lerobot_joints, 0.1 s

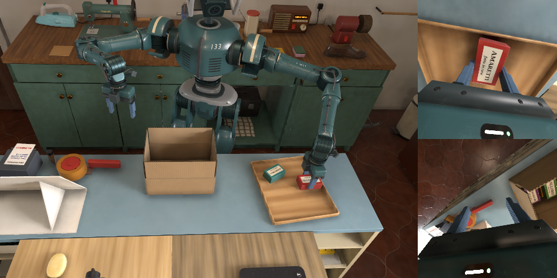R joints 91 48 -76 104 94 -104 56, 450 -216 241, 0 0 -100, 1 100 0, 80. L joints 67 86 -87 87 89 -69 -66, 371 553 34, 0 1 -100, 92 40 0, 53. Torso joints 450. Base. Camera 1307 334 1056, -70 -16 -69, -28 96 6
{"right_j1.pos": 91.1, "right_j2.pos": 48.0, "right_j3.pos": -76.1, "right_j4.pos": 103.5, "right_j5.pos": 94.3, "right_j6.pos": -104.1, "right_j7.pos": 56.5, "right_grip.pos": 73, "left_j1.pos": 66.5, "left_j2.pos": 85.7, "left_j3.pos": -87.4, "left_j4.pos": 86.6, "left_j5.pos": 89.1, "left_j6.pos": -69.0, "left_j7.pos": -65.6, "left_grip.pos": 49, "t1.pos": 450.2, "forward.pos": 0.0, "left.pos": 0.0, "turn_left.pos": 0.0}

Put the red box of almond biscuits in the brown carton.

{"right_j1.pos": 91.1, "right_j2.pos": 48.0, "right_j3.pos": -76.1, "right_j4.pos": 103.5, "right_j5.pos": 94.3, "right_j6.pos": -104.1, "right_j7.pos": 56.5, "right_grip.pos": 73, "left_j1.pos": 66.7, "left_j2.pos": 85.9, "left_j3.pos": -87.2, "left_j4.pos": 86.8, "left_j5.pos": 89.1, "left_j6.pos": -69.4, "left_j7.pos": -65.6, "left_grip.pos": 36, "t1.pos": 450.2, "forward.pos": 0.0, "left.pos": 0.0, "turn_left.pos": 0.0}
